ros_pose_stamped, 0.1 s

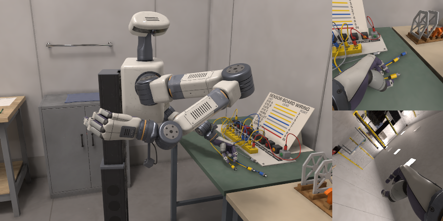R -99 -524 453, -76 60 25, -60 -79 8, 12, tips 15 28 125, 15 66 125, 6 44 74, -10 40 66, -22 39 59. L 484 6 37, 13 -60 -79, -98 -22 0, 11, tips 15 -28 124, 15 -65 125, 7 -44 74, -10 -40 66, -22 -39 60. Base. Camera 58 -1311 710, 6 96 -29, 100 -7 0
right_pose: {position: {x: -0.0993, y: -0.5244, z: 0.4528}, orientation: {x: -0.569, y: 0.224, z: 0.757, w: 0.229}}
right_gripper: {position: 0.0121}
right_thumb: {thumb_x: 0.0151, thumb_y: 0.0277, thumb_z: 0.1246}
right_index: {index_x: 0.0152, index_y: 0.0659, index_z: 0.1253}
right_middle: {middle_x: 0.0065, middle_y: 0.0438, middle_z: 0.0738}
right_ring: {ring_x: -0.0100, ring_y: 0.0405, ring_z: 0.0662}
right_little: {little_x: -0.0216, little_y: 0.0388, little_z: 0.0591}
left_pose: {position: {x: 0.4836, y: 0.0061, z: 0.0374}, orientation: {x: 0.740, y: -0.590, z: 0.251, w: 0.203}}
left_gripper: {position: 0.0113}
left_thumb: {thumb_x: 0.0150, thumb_y: -0.0283, thumb_z: 0.1243}
left_index: {index_x: 0.0149, index_y: -0.0654, index_z: 0.1253}
left_middle: {middle_x: 0.0065, middle_y: -0.0436, middle_z: 0.0742}
left_ring: {ring_x: -0.0099, ring_y: -0.0398, ring_z: 0.0656}
left_little: {little_x: -0.0217, little_y: -0.0389, little_z: 0.0598}
base: {forward: 0.0000, left: 0.0000, turn_left: 0.000}

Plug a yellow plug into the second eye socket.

right_pose: {position: {x: -0.0991, y: -0.5246, z: 0.4528}, orientation: {x: -0.569, y: 0.224, z: 0.757, w: 0.229}}
right_gripper: {position: 0.0124}
right_thumb: {thumb_x: 0.0150, thumb_y: 0.0281, thumb_z: 0.1247}
right_index: {index_x: 0.0152, index_y: 0.0658, index_z: 0.1253}
right_middle: {middle_x: 0.0064, middle_y: 0.0439, middle_z: 0.0740}
right_ring: {ring_x: -0.0100, ring_y: 0.0405, ring_z: 0.0658}
right_little: {little_x: -0.0213, little_y: 0.0390, little_z: 0.0592}
left_pose: {position: {x: 0.4901, y: -0.0043, z: 0.0253}, orientation: {x: 0.740, y: -0.590, z: 0.251, w: 0.203}}
left_gripper: {position: 0.0114}
left_thumb: {thumb_x: 0.0151, thumb_y: -0.0279, thumb_z: 0.1245}
left_index: {index_x: 0.0142, index_y: -0.0657, index_z: 0.1252}
left_middle: {middle_x: 0.0065, middle_y: -0.0437, middle_z: 0.0744}
left_little: {little_x: -0.0215, little_y: -0.0389, little_z: 0.0599}
base: {forward: -0.0001, left: 0.0001, turn_left: 0.000}
